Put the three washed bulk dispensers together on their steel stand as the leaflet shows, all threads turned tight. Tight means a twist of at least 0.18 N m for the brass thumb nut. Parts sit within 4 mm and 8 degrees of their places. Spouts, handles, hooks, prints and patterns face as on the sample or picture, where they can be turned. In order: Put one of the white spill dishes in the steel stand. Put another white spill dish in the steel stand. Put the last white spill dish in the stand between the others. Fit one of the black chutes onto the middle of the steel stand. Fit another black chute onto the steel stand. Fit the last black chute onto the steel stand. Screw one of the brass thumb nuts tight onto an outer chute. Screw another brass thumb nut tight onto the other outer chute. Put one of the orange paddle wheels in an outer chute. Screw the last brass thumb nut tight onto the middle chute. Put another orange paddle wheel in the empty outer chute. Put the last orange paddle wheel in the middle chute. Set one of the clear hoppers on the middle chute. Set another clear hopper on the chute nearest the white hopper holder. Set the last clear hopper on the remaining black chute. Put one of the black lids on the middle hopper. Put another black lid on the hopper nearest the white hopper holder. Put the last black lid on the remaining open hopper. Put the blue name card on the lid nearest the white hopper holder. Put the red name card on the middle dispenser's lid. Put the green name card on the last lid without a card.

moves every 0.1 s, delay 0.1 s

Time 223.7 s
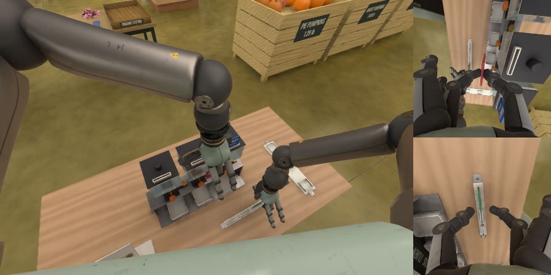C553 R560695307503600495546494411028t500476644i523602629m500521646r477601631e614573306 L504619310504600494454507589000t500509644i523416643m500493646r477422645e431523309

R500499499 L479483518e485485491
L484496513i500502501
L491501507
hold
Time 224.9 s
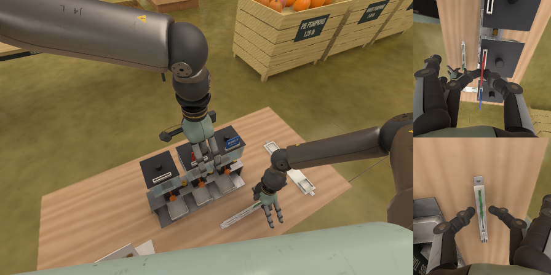C553 R560701307503600494547493412023t500478644i523602629m500519646r477601631e612577306 L495611319503600494454507589000t500509644i523421645m500493646r477422645e424515304

Rm500496500
Rt500504500m500496500
R499499500t500504500m500496500
Rm500496500
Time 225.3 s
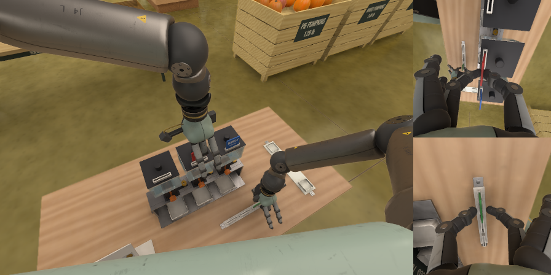C553 R561704307503600495547494412015t500482644i523602629m500515646r477601631e611578306 L495611319503600494454507589000t500509644i523421645m500493646r477422645e424515304

Rt500504500m500496500
Rm500496500
Rt500504500m500495500
Rm500495500
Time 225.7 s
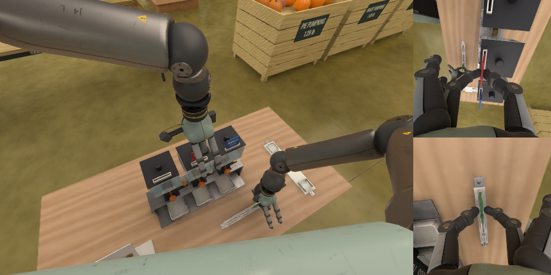C553 R561704307503600495547494412007t500486644i523602629m500511646r477601631e611578306 L495611319503600494454507589000t500509644i523421645m500493646r477422645e424515304

Rt500504500m500495500
Rt500504501
Rt500501499m500496498r500501499
Rt500505497i500497503m500489494r500499501
